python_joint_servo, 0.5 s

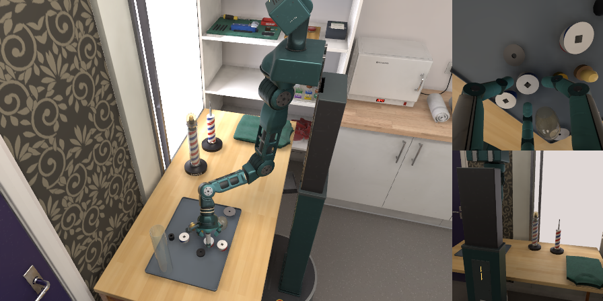R joints -40 0 85 39 -73 103, 282 258 47, 0 0 -100, 33 -94 0, 57, tips 0 -37 152, 32 18 152, -32 18 153. Torso joints 790. Base. Camera -56 1059 1271, 23 -73 -64, -96 -29 -1
arm.servo_j([-0.706, 0.005, 1.486, 0.677, -1.273, 1.803])
arm.gripper.move(0.057)
arm.move_thumb(0.000, -0.037, 0.152)
arm.move_index(0.032, 0.018, 0.152)
arm.move_middle(-0.032, 0.018, 0.153)
torso.move(0.790)
base.move(0.000, 0.000, 0.000)

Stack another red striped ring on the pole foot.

arm.servo_j([-0.704, 0.025, 1.379, 0.696, -1.207, 1.743])
arm.move_thumb(0.000, -0.036, 0.152)
arm.move_index(0.032, 0.019, 0.153)
arm.move_middle(-0.032, 0.019, 0.153)
base.move(0.000, 0.000, -0.001)
